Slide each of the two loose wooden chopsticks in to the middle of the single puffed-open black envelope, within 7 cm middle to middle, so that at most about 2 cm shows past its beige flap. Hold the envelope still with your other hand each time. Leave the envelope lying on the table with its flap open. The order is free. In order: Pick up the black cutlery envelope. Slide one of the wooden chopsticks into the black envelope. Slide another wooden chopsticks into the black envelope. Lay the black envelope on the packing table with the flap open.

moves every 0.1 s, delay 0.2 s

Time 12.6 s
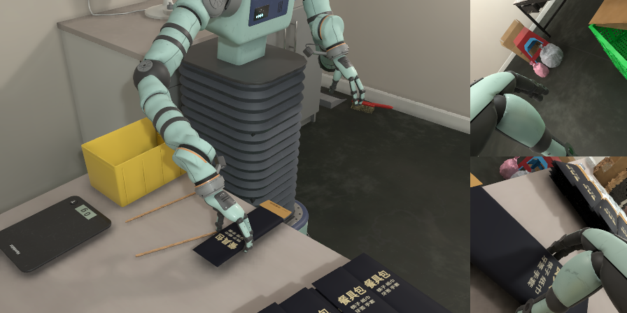C532 R496674452501600499573499432074t513496604i518582605m504583605e445614530 L576648572500600500442500582081t513510603i518411604m503411605e580648648

R517484533500492500500t501505500m500497500 L491493498500528501500
R518489534501492500500 L490493498500529501500
R519490534501492500500 L490492497500529501500
R519490534501491499500m500499500 L491492497500529501500
R519491535501491499500 L491493497500529500500
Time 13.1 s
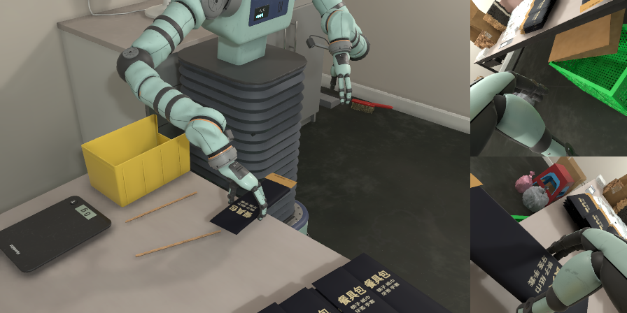C532 R504666467500600499581499442071t513498605i518581606m504582605e436607532 L571645570500600500490500600081t513510603i518411604m503411605e600638649

R519490535501492500500 L491493498500528500500e506492494
R519490534500492500500t500506500i500496500m500499500 L490493498500528501500e503493492
R519490534500491500500 L490492498500528501500e503491490
R519490534501491500500 L490493497500528501500e502490488
R519490534501492500500 L490493497500528500500e501489486
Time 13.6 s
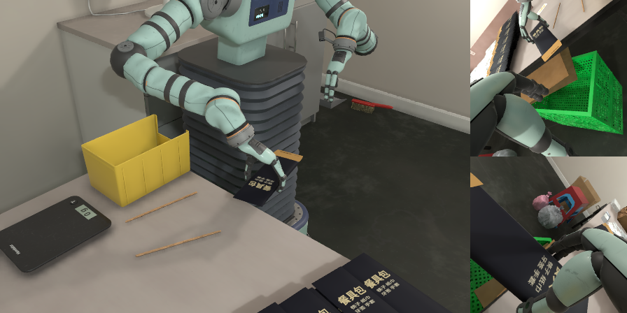C532 R514661485500600499590499456070t513499604i518581605m504582605e432604533 L565642568500600501543499590081t513510603i518411604m503411605e605632647

R519491534500492500500t500503501i500497501 L491493498499528500500e500489484
R519490534500491499500t500502501i500498501 L491493498499529500500e498489482
R519490534501491499500m500500501 L490493498500528500500e497487480
R519490534501492500500i499497500m500499500 L490492498500528500500e496485479
R519490534501492500500t500505500i499496500 L491493498500528500500
